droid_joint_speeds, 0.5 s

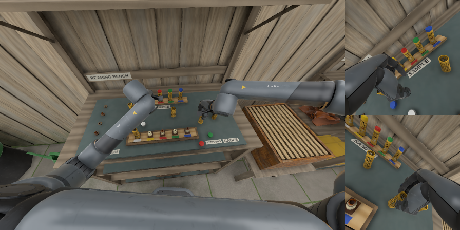R joints 79 73 -92 115 -129 48 -110, 521 -142 106, 0 0 -100, 99 16 0, 19, tips 17 28 124, 25 63 125, 6 63 124, -13 41 60. L joints 18 29 -30 120 9 -92 48, 547 150 137, 0 0 -100, -100 -10 0, 18, tips 17 -23 124, 26 -70 125, 6 -44 75, -13 -40 66. Torso joints 734. Base. Head 3 53. Camera 125 4 620, 60 3 -80, 5 -100 0

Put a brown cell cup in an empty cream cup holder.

[0.16, -0.10, 0.14, 0.33, 0.09, 0.34, 0.17, 0.96, 0.000, 0.000, 0.000, 0.000, 0.000, 0.000, 0.000, 0.000, 0.000, 0.000, 0.004, -0.007, 0.17, 0.07, 0.21, -0.35, 0.22, 0.17, -0.19, 0.82, 0.000, 0.000, 0.000, 0.000, 0.000, 0.000, 0.000, 0.000, 0.000, 0.000, 0.000, 0.000, 0.000, 0.000, 0.000, 0.000, 0.00, 0.00]
